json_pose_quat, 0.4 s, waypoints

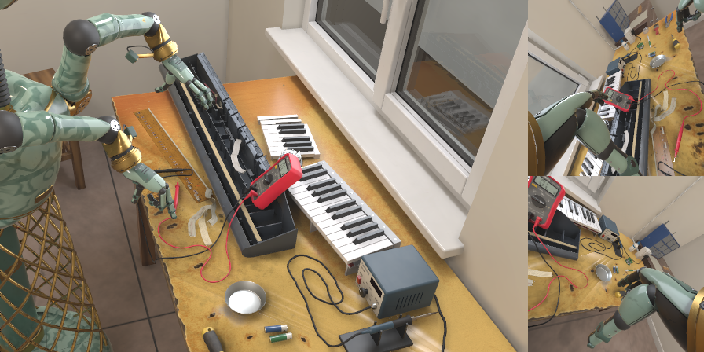R 406 36 203, 0 0 -100, 100 0 0, 60, tips 13 -11 103, 13 88 104, 5 36 63. L 299 328 280, 0 0 -100, -100 0 0, 81, tips 13 31 89, 18 -110 90, 3 -111 91. Camera 962 -757 1068, -29 73 -62, 90 42 8
{"right": {"position": [0.406, 0.036, 0.203], "rotation": [0.000, 0.707, 0.707, -0.001], "gripper": 0.060, "thumb": [0.013, -0.011, 0.103], "index": [0.013, 0.088, 0.104], "middle": [0.005, 0.036, 0.063]}, "left": {"position": [0.299, 0.328, 0.280], "rotation": [0.001, 0.707, -0.707, 0.000], "gripper": 0.081, "thumb": [0.013, 0.031, 0.089], "index": [0.018, -0.110, 0.090], "middle": [0.003, -0.111, 0.091]}}

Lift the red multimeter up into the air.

{"right": {"thumb": [0.013, -0.010, 0.103], "index": [0.013, 0.089, 0.104]}, "left": {"position": [0.351, 0.307, 0.261], "rotation": [0.028, 0.725, -0.673, 0.143], "thumb": [0.013, 0.026, 0.094], "index": [0.018, -0.104, 0.095], "middle": [0.003, -0.105, 0.096]}}
